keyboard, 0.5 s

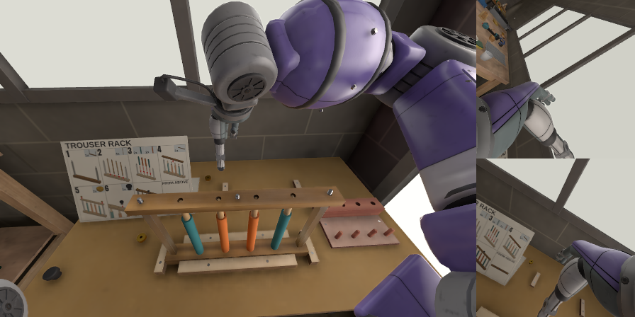R -39 220 299, -9 100 0, -7 -1 100, 96, tips 15 -12 123, 23 104 125, 6 106 125, -10 40 66. L -406 -30 242, 24 -9 97, 97 0 -24, 96, tips 15 12 123, 21 -106 124, 4 -106 125, -13 -107 122. Base. Head -27 40. Camera 559, 0 65 76, 100 0 0

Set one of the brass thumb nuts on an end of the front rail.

B 97 -17 0.2
